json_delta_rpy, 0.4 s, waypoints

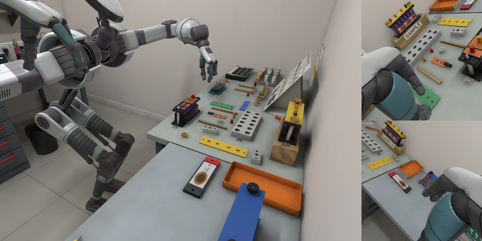R 340 -542 1161, 1 0 -100, 100 1 1, 119, tips 21 -14 152, 30 130 154, 6 130 155. L 660 167 939, 0 -2 -100, -73 69 -1, 10, tips 21 -37 153, 23 -80 155, 9 -54 93. Base. Camera 733 -971 1296, -16 86 -49, 98 20 2

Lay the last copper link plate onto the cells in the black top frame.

{"right": {"position": {"x": 0.2, "y": 0.2, "z": -0.5}, "rotation": {"roll": -0.1, "pitch": 0.1, "yaw": 0.0}, "thumb": {"thumb_x": 0.0, "thumb_y": 0.1, "thumb_z": 0.0}, "index": {"index_x": 0.0, "index_y": -0.1, "index_z": 0.0}}, "left": {"position": {"x": 42.9, "y": 144.0, "z": 0.8}, "rotation": {"roll": 0.7, "pitch": -0.1, "yaw": -14.1}, "thumb": {"thumb_x": 0.2, "thumb_y": -0.2, "thumb_z": 0.1}, "index": {"index_x": -0.1, "index_y": 0.8, "index_z": 0.0}, "middle": {"middle_x": 0.0, "middle_y": 0.0, "middle_z": 0.1}}, "base": {"forward": 0.1, "left": 0.2, "turn_left": 0.0}}
